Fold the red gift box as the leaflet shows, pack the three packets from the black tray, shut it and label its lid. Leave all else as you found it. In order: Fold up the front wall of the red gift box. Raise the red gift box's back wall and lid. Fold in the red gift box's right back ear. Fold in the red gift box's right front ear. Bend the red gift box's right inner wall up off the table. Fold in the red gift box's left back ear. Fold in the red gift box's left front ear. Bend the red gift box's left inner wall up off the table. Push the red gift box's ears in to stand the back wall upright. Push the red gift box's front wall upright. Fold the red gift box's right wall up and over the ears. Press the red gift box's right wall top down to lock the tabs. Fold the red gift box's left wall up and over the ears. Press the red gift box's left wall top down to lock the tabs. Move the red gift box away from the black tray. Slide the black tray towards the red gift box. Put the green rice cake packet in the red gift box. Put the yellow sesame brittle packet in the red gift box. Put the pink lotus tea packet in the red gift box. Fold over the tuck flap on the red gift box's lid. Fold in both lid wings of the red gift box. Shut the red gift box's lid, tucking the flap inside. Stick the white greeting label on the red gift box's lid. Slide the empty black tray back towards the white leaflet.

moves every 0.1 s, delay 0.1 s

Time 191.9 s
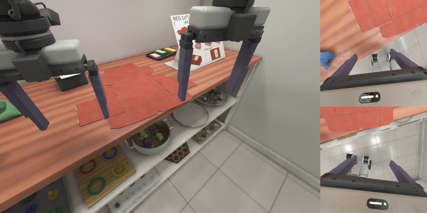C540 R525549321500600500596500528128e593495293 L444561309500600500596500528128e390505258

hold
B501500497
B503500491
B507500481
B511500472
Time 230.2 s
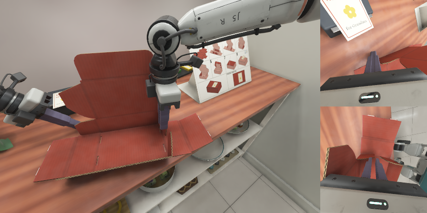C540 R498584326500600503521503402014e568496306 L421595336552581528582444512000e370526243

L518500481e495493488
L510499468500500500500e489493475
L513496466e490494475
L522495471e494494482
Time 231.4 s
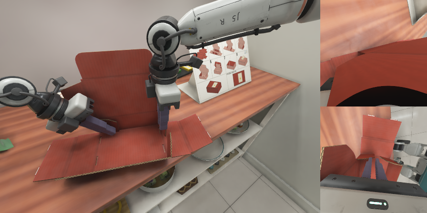C540 R497584325500600503521503402014e568496306 L454595329552581527582444513000e377519251

L479495475
L465494472
L454496486e481508465
L456499488497500500500e487506472
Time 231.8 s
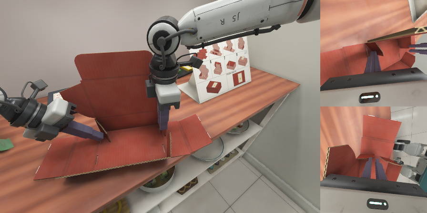C540 R497584325500600503521503402014e568497306 L443593320552581527581443512000e371520241

L470502475494499501500e489505472
L481504463491498502500e489509471
L483504460490497503500e491509472
L486504459490498503500
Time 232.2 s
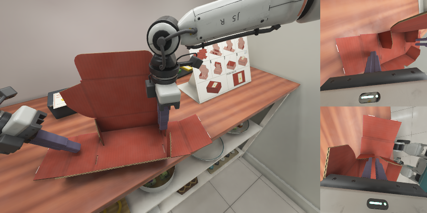C540 R497584325500600503521503402014e568497306 L430593308550584521582446520000e365524228

L491504459491498503500
L498504458490498503500
L505503458490498502500
L516502469490498502500
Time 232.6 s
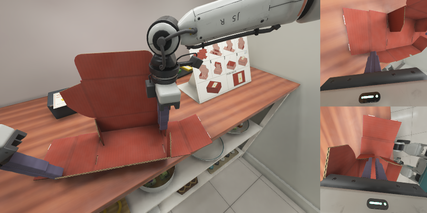C540 R497584325500600503521503402014e568497306 L427594291547588513583452528000e363527216

L530502488490498502500e506482525
L528501509492499502500e509478539
L511500527e509486535
L500498535e509491530
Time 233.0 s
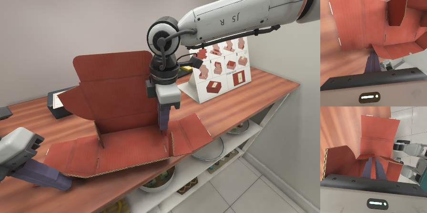C540 R498584325500600503521503402014e568497306 L437594286543590502584459537000e364522222

L500497539e511492531
L508495539e513492533
L520496535e517492536
L531499527e518492533
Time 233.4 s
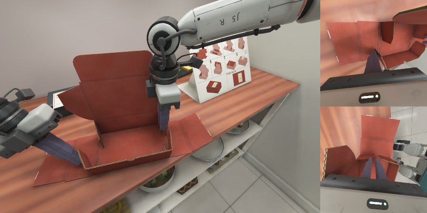C540 R498584325500600503521503402014e568497306 L439593302544590501584459537000e369519237

L536503516e517493527
L537505501e513494518
R501513497497500500500 L535507487e508495510
L525506484e505495504
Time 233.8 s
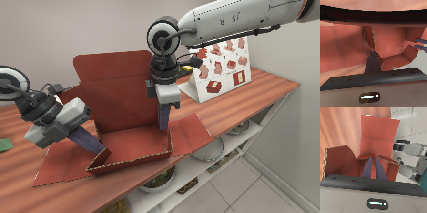C540 R498584325500600503521503402014e568496306 L455594305543590501584459537000e377515249

L512504491500499499500
L492500505
L470495518
L456493514
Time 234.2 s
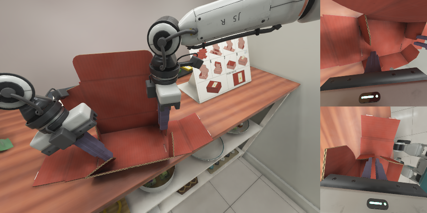C540 R498584325500600503521503402014e568496306 L456594304544590502583459537000e378514250

L452496495e481507470
L452499488499499504500e484502470
L453500494499496510500e492495479
L453501501498494514500
